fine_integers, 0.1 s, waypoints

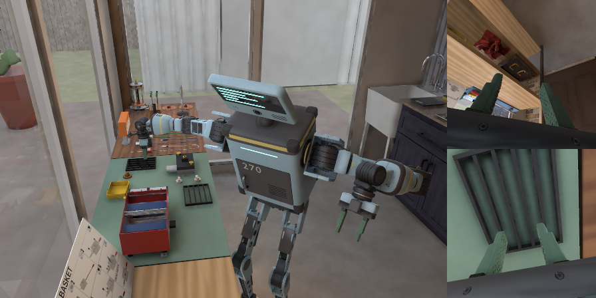R -15 -844 864, 0 -1 -100, -76 -65 1, 44. L 356 432 1088, 49 -9 -87, 19 98 0, 54. Base. Camera 1324 561 1840, -76 -48 -45, -53 85 0
-1501,-84428,86352,28453,-13026,115,4430,35647,43156,108800,2449,26071,-674,5437,0,0,0

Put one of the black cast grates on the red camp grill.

-1592,-84138,83216,28512,-12926,114,4430,35649,43127,108839,2377,26064,-616,5437,-4,6,2
